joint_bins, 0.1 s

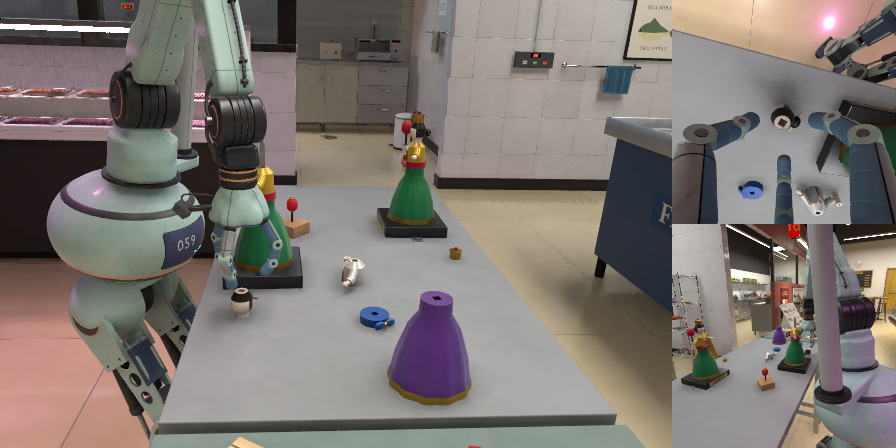R joints 33 23 121 9 29 -139, 328 -228 81, 0 0 -100, -15 99 0, 63, tips 0 -40 146, 34 20 146, -34 20 146. Torso joints 268. Base. Camera 774 -981 476, -33 88 -33, 93 36 3

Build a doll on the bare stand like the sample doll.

128 130 127 128 127 128 112 128 128 128 127 128 128 129 128 128 128 128 128 128
